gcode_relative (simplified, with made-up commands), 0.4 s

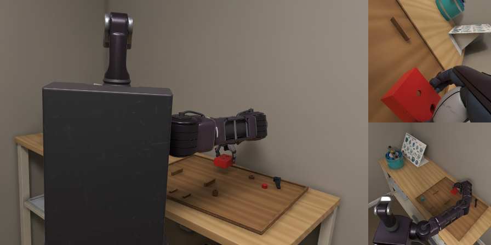R 588 -428 80, 17 -14 -97, 65 76 0, 52, tips 13 8 104, 20 73 106, 5 73 105, -8 34 48, -18 34 43. Base. Camera -795 -65 547, 97 -12 -22, -11 -99 7

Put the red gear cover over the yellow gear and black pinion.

G91 G1 X0.5 Y0.1 Z0.3 A0.0 B0.0 C0.0 S37.7
M100 (base) 22.6 39.8 -2.0
